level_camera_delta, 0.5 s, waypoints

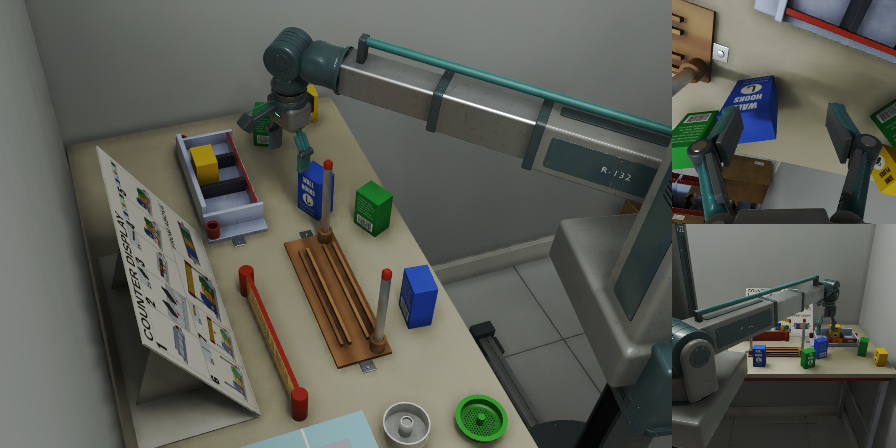R -50 980 1143, 0 100 0, -65 0 76, 74. Base. Camera 1963, 3 71 70, 100 -4 0

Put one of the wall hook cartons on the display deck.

R552507490500487500500 B500500500
